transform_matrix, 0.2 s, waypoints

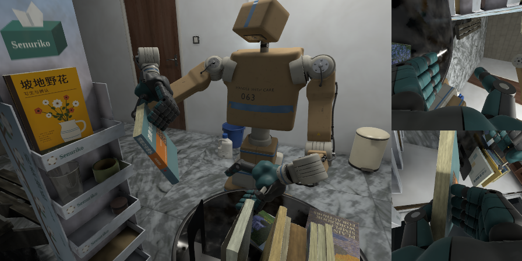R 612 -225 1030, 55 43 -71, -36 89 26, 21, tips 0 -49 184, 43 -3 169, 14 -3 169, -14 -3 169, -43 -3 169. L 495 16 765, -17 -79 -58, -12 -57 81, 89, tips 0 59 181, 43 -56 184, 14 -56 184, -14 -56 184, -43 -56 184. Camera 1129 180 1278, -81 -42 -40, -44 90 -6
right matrix: -0.750 -0.361 0.554 0.612 -0.110 0.894 0.434 -0.225 -0.652 0.265 -0.710 1.030; gripper: 0.021; thumb: 0.000 -0.049 0.184; index: 0.043 -0.003 0.169; middle: 0.014 -0.003 0.169; ring: -0.014 -0.003 0.169; little: -0.043 -0.003 0.169
left matrix: 0.977 -0.122 -0.174 0.495 -0.213 -0.570 -0.793 0.016 -0.002 0.812 -0.583 0.765; gripper: 0.089; thumb: 0.000 0.059 0.181; index: 0.043 -0.056 0.184; middle: 0.014 -0.056 0.184; ring: -0.014 -0.056 0.184; little: -0.043 -0.056 0.184

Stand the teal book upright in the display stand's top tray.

right matrix: -0.716 -0.199 0.669 0.636 0.021 0.952 0.306 -0.244 -0.698 0.233 -0.677 1.078; gripper: 0.006; thumb: 0.000 -0.026 0.182; index: 0.043 -0.009 0.165; middle: 0.014 -0.009 0.165; ring: -0.014 -0.009 0.165; little: -0.043 -0.009 0.165
left matrix: 0.977 -0.122 -0.173 0.494 -0.212 -0.570 -0.793 0.016 -0.002 0.812 -0.583 0.765; gripper: 0.090; thumb: 0.000 0.060 0.181
